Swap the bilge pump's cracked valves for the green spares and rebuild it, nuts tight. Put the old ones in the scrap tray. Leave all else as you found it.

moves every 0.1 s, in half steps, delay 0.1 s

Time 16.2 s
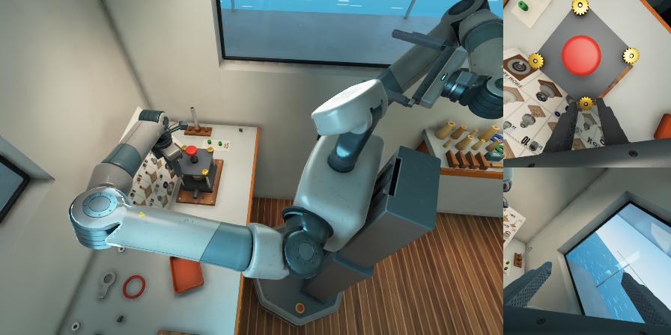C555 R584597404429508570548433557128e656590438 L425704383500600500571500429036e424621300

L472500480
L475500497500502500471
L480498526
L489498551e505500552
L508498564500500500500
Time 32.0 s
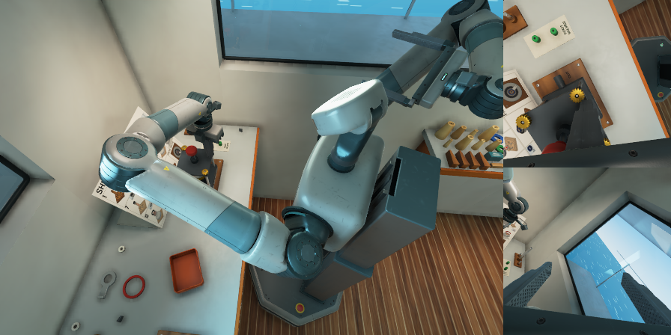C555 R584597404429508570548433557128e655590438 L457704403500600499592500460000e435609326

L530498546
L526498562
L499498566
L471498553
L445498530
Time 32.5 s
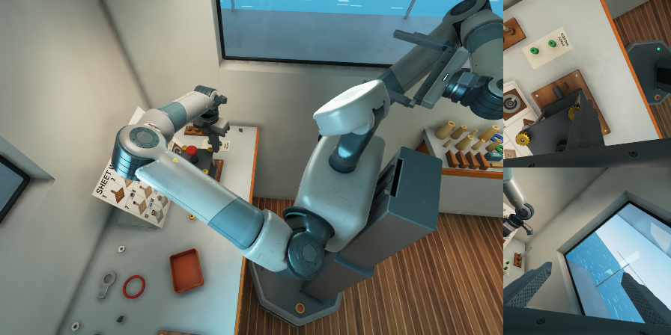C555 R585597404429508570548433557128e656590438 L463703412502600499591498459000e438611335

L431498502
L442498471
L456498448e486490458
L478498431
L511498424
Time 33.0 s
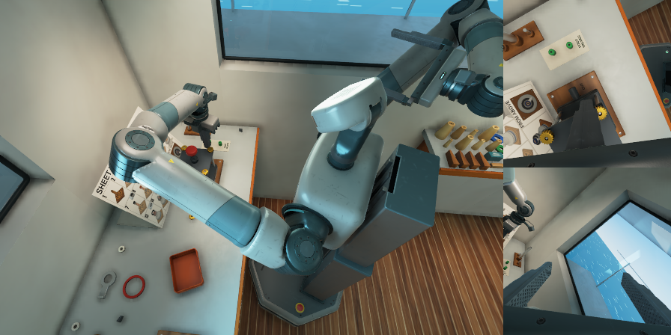C555 R584598405429508570548433557128e656589437 L452703413500600502592501460000e435612332

L543498447
L569500470
L567500507
L548498534
L529498554
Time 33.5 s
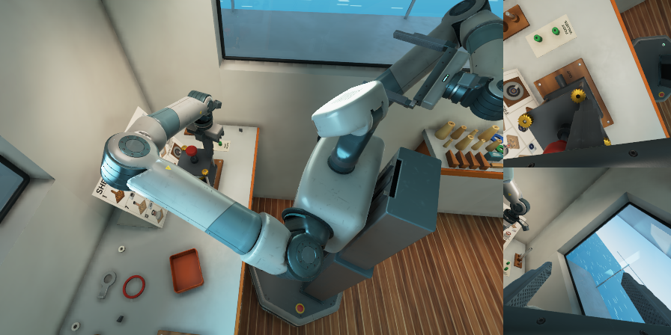C555 R584597403429507570548433557128e655590438 L460703404499600499592500460000e436608329

L503498565
L476500552
L451500539
L436500510
L440500478
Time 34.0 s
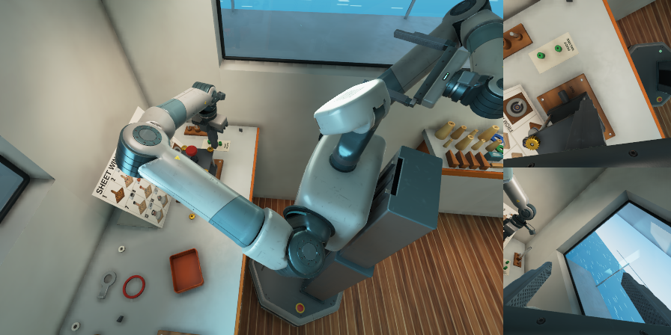C555 R585598405429508570548433557128e656590438 L460703415501600500591499459000e438611335

L454500449
L470500431e486488455
L502500424e494480463
L538500442
L561500470
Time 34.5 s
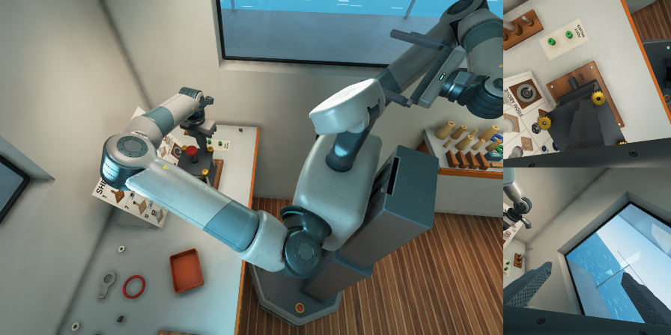C555 R583597403429508570548433557128e655589437 L450702407499600502592501461000e434610327

L566500501
L553500529
L540500551
L510500564
L485500555
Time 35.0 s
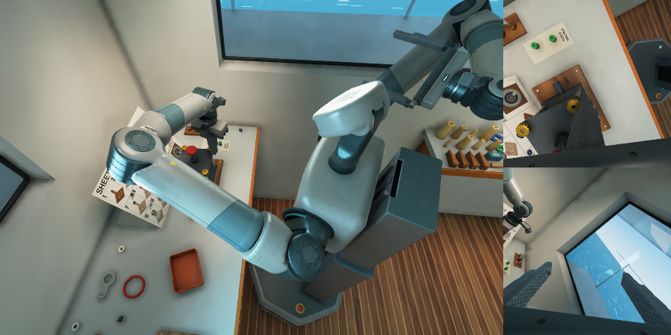C555 R585597404429508570548433557128e656590438 L462702409500600499591499459000e438609333

L478500545
L480500534501500501536
L494500520501500501500
L506498511
hold
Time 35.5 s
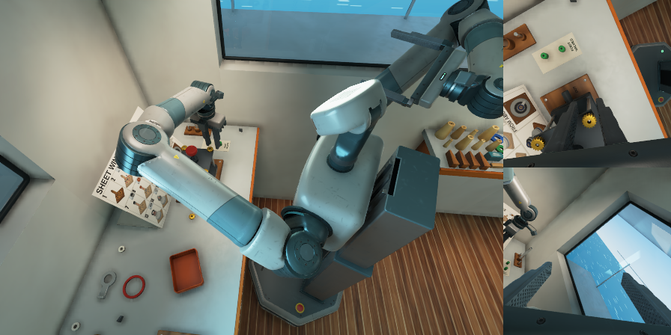C555 R583597404429508570548433557128e655590438 L459703416501600500591499460036e439611337

L503496497
L493498479
L484498462
L480498455
L484498459
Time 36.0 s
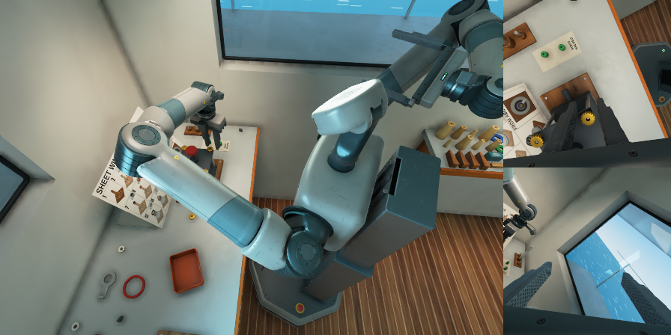C555 R584597404429508570548433557128e655590438 L459703414500600500592500460036e438611336

L488498472
hold
hold
hold
L501498496500500500464
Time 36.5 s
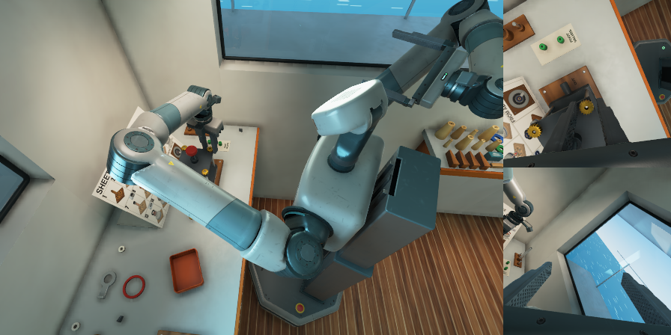C555 R584597404429508570548433557128e655590438 L457703410500600500591500460036e436610331

hold
hold
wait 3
L503482497
L504466499500504500500e508482497
L516452501500524500500e510478499
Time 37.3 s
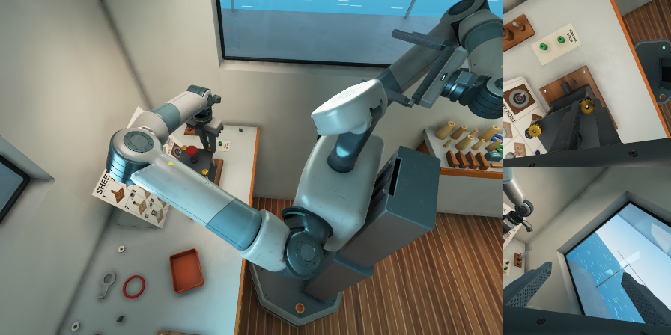C555 R584597404429508570548433557128e655590438 L457701410500600500591500459024e436609330

L533450504500546500500e511484506
L559472511500564500500e511498523
L581504518500572500500e513514541
L589546521500576500500e509534554
L585582519500578500500e506554562
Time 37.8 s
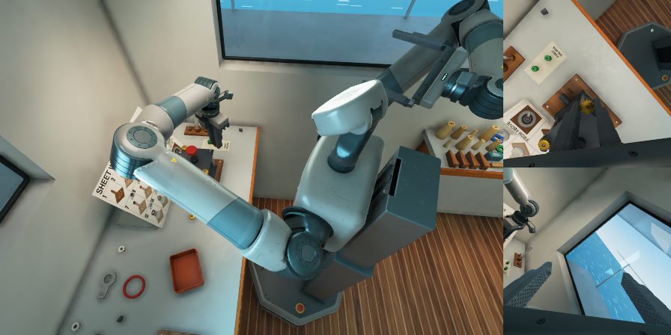C555 R584597404429508570548433557128e655590438 L467698412500600500570500428024e439609335

L569610515501578499500e498574559
L554626511501578499500
L537636505501578499500
L525640503500578500500
L517642500500578500500
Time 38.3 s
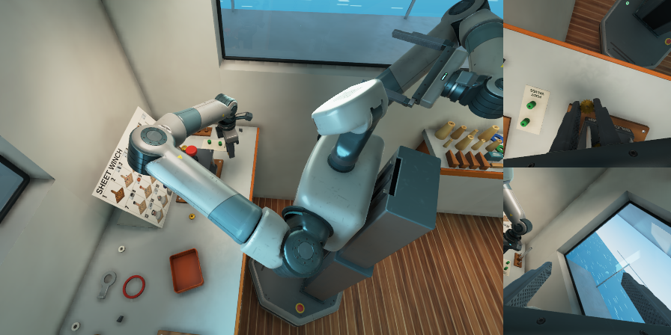C555 R584597404429508570548433557128e655590438 L477721415500600500524500403024e438625345

L511636500500574500500e495596531
L506608497501554501500
L503574497
hold
L501514499500504500516
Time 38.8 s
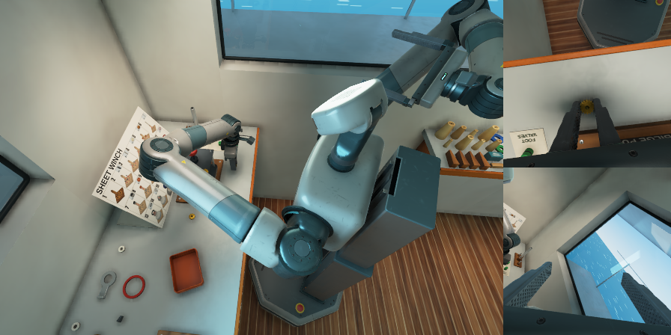C555 R584597404429508570548433557128e656590437 L479741415500600500491500400024e437638350

hold
hold
hold
hold
hold
L500482497
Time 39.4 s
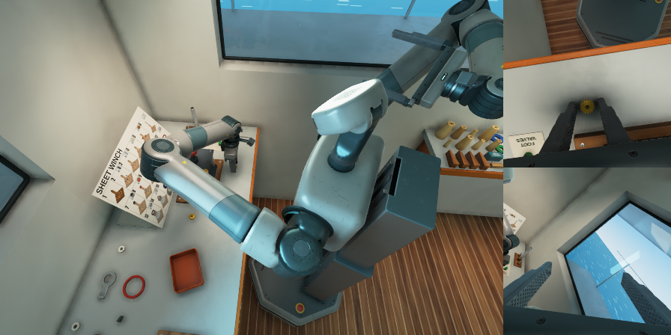C555 R584597404429508570548433557128e656590437 L479742415500600500490500400040e437639350

L499462499
L489424506
L475394514
L454378527
L437376536500500500497
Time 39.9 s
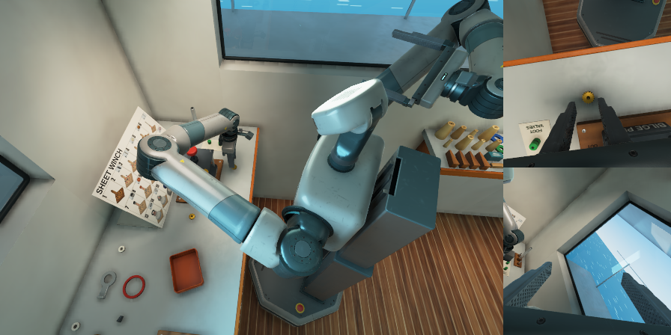C555 R584597404429508570548433557128e656590437 L476729417500600500490500400040e437632347

L422378536
L414380530e501450476
L407382518e498450467
L402384502e495452462
L395394484e490458453
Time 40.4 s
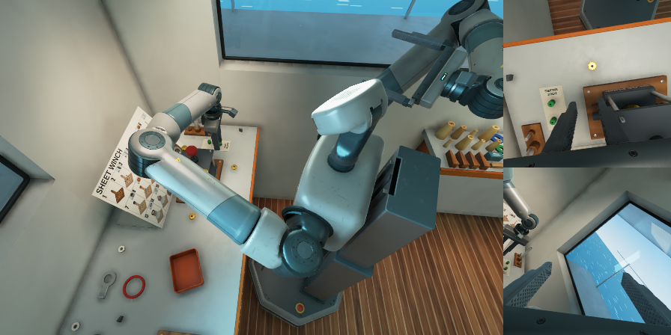C555 R584597404429508570548433557128e655590437 L459706423500600500490500400037e437622342

L388408468
L379436454
L377464446
L391502448
L412534455
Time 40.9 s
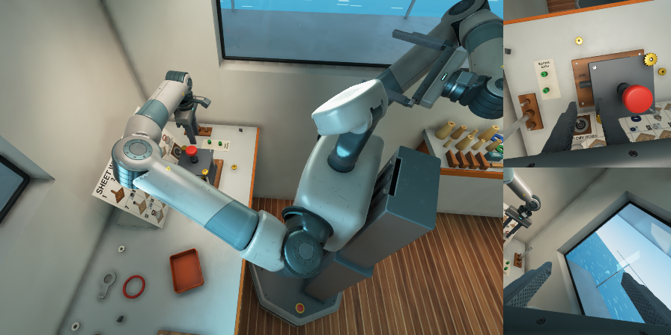C555 R584597404429508570548433557128e655590438 L439694416500600500490500400037e433619333

L445554471
L470556485
L490542493
L499522496501500501500
hold
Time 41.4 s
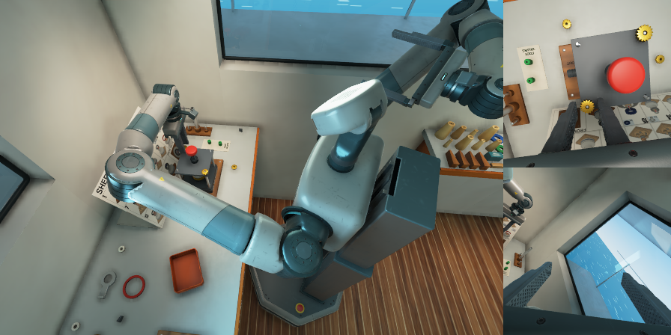C555 R584597404429508570548433557128e656590438 L429703412500600500490500400037e429625328

hold
L500500497
L500500497500500500463
hold
hold
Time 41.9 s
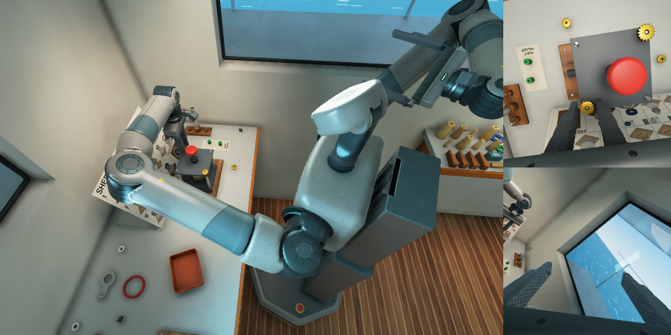C555 R584597404429508570548433557128e656590438 L429704412500600500490500400025e429626328

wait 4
L500498497500454500500e506486503
L500498497500408500500
L500498497500366500500
L501498496500350500500
L501498496500346500500e516464507
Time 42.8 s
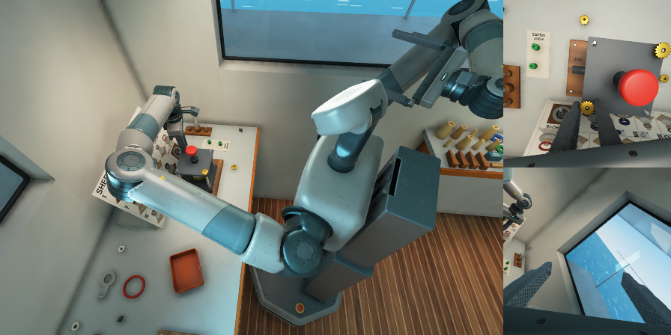C555 R584597404429508570548433557128e656590438 L429704412500600500535500406025e430622328

L501498496500352500511
L501498496500390500500
L501498496500434500500
hold
L501498501
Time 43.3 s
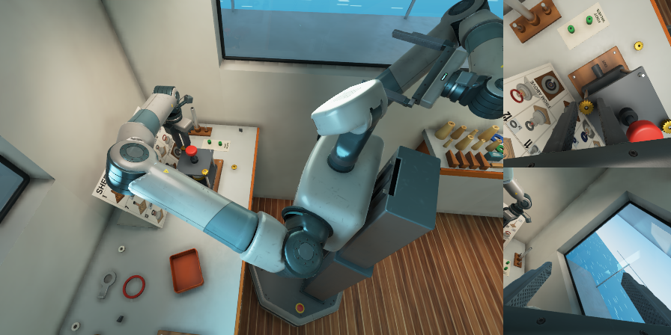C555 R584597404429508570548433557128e655590438 L430704412500600500591500458036e432618329

L507498513
L513498527
L519498535
L520498537500500500494
L523498525
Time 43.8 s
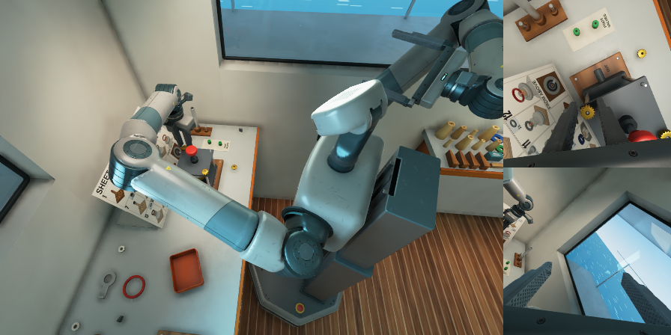C555 R584597404429508570548433557128e655590438 L431704416500600500591500460034e434618334

L524498507500500500470
L530498479
L532496453
L519496432
L499498426
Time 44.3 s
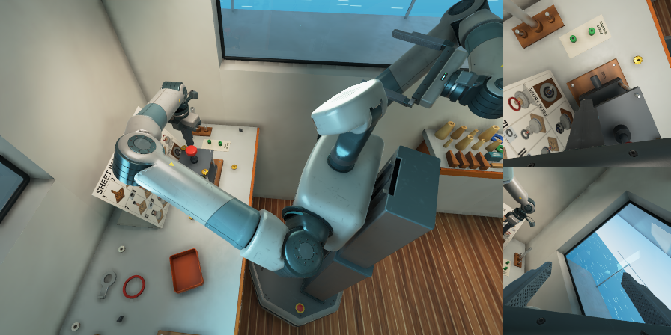C555 R584597404429508570548433557128e655590438 L436704415500600500591500460000e433616331

L471500435
L454500449e483500452
L460498469
L474498483
hold
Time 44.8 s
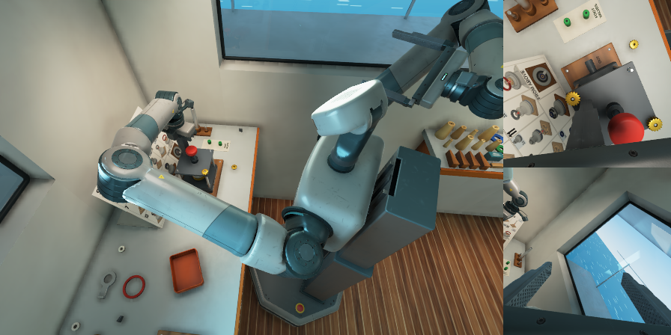C555 R584597404429508570548433557128e655590438 L431704405500600500591500460000e430616322

hold
hold
hold
L500498506
L502498516
